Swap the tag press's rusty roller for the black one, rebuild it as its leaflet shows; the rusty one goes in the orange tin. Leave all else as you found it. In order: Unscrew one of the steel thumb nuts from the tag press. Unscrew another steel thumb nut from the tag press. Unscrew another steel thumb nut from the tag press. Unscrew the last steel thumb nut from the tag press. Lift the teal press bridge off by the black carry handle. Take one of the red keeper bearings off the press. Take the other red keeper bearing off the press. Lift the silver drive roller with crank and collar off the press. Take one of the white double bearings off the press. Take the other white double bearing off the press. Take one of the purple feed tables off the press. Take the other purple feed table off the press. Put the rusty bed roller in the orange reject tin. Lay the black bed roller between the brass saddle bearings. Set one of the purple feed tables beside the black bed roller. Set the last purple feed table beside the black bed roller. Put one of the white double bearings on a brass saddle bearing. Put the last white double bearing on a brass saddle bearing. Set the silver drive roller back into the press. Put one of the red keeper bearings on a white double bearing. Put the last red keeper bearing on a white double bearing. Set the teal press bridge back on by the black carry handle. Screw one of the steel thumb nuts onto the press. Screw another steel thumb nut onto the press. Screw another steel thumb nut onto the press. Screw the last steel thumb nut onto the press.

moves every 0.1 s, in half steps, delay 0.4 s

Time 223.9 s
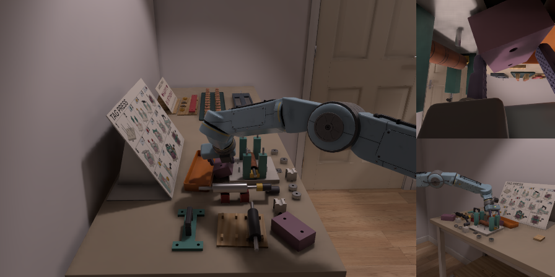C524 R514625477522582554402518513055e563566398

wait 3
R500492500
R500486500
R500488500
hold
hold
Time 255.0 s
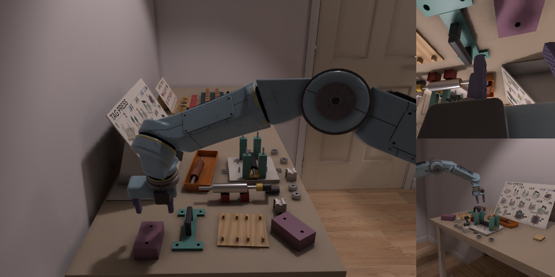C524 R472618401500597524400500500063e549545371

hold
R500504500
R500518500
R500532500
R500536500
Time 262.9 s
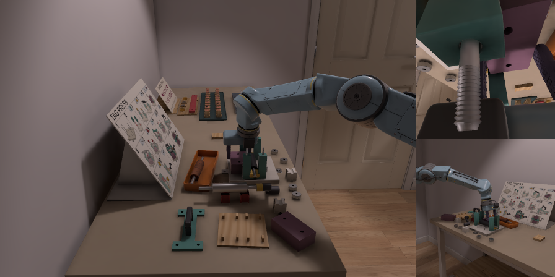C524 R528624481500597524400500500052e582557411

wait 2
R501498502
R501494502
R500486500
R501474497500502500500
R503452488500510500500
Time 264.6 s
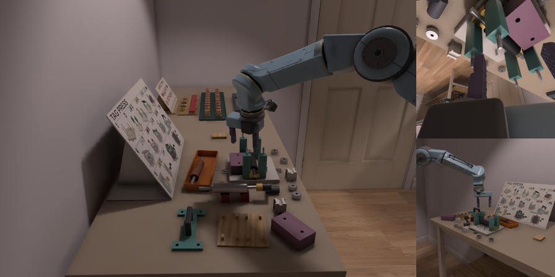C524 R531606459510599514421500561062e582530399

R514522393500592509500
R514528393502594508500
R516530392502594508500
R516534401504586507500
R514536406504582505500
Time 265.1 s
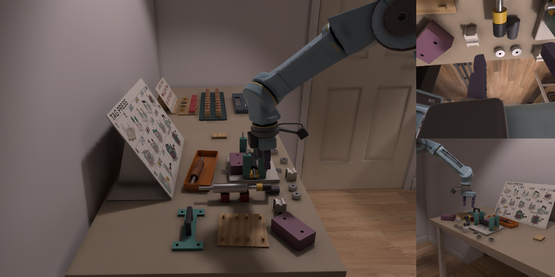C524 R536607433509600502488499599062e580512382

R511534426504564503500
R508530452504542503500
R506520477503524501500
R503508492
hold
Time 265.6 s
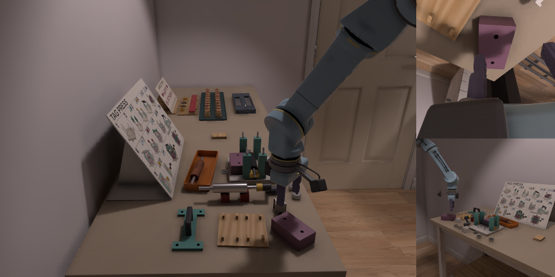C524 R540616405499600500567500574062e576503365

hold
R498516501
R498534501
R500538500
R500530500
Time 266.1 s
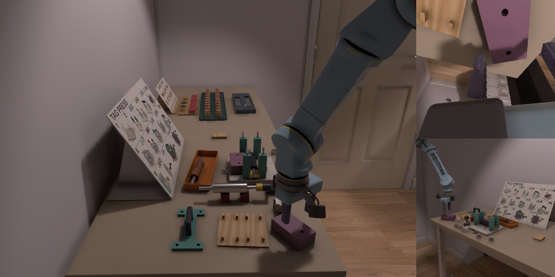C524 R542621396498600503586500551062e573503361

R504520500
R506510504
hold
hold
R500500500500500500460
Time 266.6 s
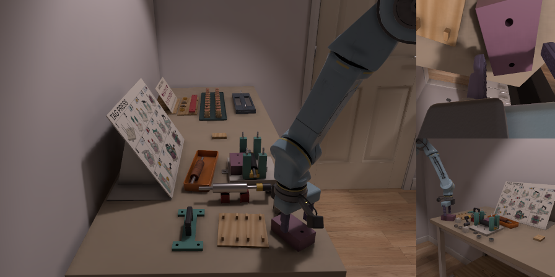C524 R542628396498600503586500552062e570508364

R500500500500500500460
R500500500500500500460
R500500500500500500490
R500500500500500500490
R500500500500500500490
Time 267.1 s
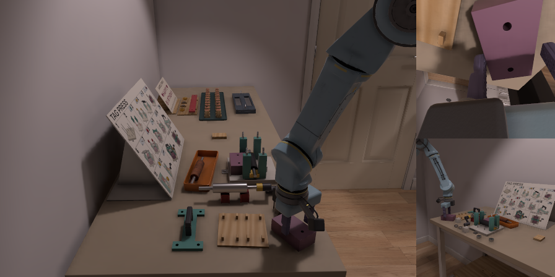C524 R542630396498600503585500552058e570508365

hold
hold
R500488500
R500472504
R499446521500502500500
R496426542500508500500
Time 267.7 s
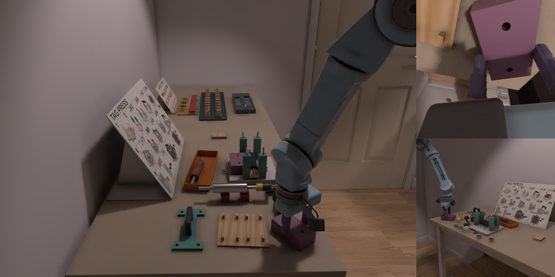C524 R542630396498600503585500552052e570508365

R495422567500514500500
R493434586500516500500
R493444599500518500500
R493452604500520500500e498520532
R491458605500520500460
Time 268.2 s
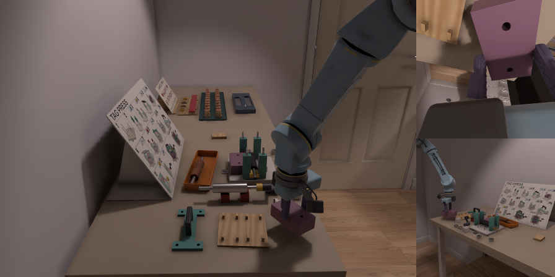C524 R542621399498600503586500551053e575503362

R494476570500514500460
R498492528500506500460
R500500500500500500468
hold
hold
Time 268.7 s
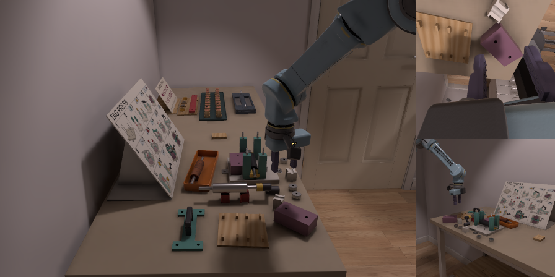C524 R540603427499600503594500534042e576506370

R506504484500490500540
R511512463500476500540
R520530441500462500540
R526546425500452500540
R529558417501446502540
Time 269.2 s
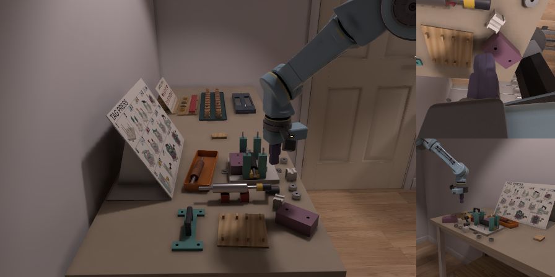C524 R540602430499600503595500531000e576507371

R528562420501448502500
R523560438500460500500
R515552457500474500500
R506530479500488500500
hold
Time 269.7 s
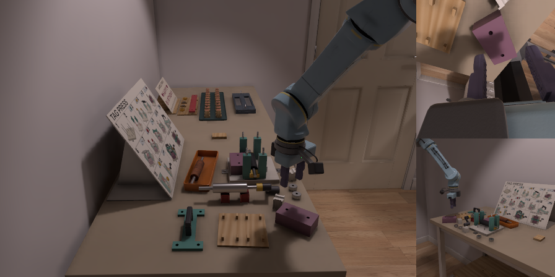C524 R545612414498600503577500564052e580502369

hold
hold
R502514504
R502528504
R502536504
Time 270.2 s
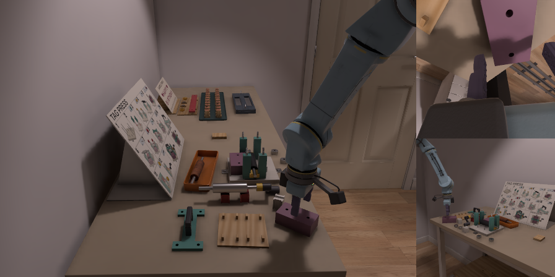C524 R549623404497600503561500579063e579504370

R503534501
R504524505
R505512506
R504504505
hold
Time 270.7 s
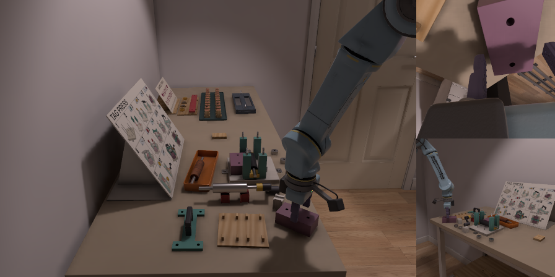C524 R549628405497600502561500579063e578507373

hold
R500500500500500500460
R500500500500500500460
R500500500500500500460
R500500500500500500460
R500500500500500500490
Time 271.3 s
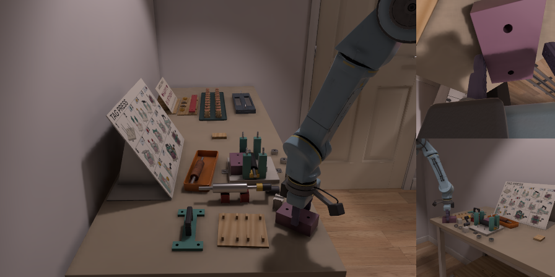C524 R550631405497600502561500579063e577509375

R500500500500500500490
R500500500500500500490
hold
hold
hold
